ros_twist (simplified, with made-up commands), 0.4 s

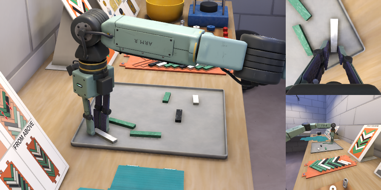R 810 217 26, 0 1 -100, 56 83 0, 21. Base. Camera 564 1111 586, 13 -88 -46, -99 -15 1

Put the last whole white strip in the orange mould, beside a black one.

twist: {linear: {x: 0.000, y: 0.000, z: 0.000}, angular: {x: 0.00, y: 0.00, z: 0.00}}
gripper: {position: 0.000}
cmd_vel: {linear: {x: 0.000, y: 0.000}, angular: {z: 0.000}}
